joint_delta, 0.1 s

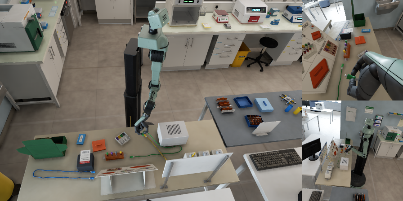R joints 88 -14 127 -14 -82 102, 71 -422 174, 41 -55 -73, -90 -13 -41, 3, tips 20 38 129, 25 65 132, 8 54 75, -14 52 67. Torso joints 821. Base. Camera 220 -1253 1571, -8 66 -75, 98 19 6

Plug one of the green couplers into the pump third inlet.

R506496506511502490497t502508496i502488493m500500500r500500499 B500500500
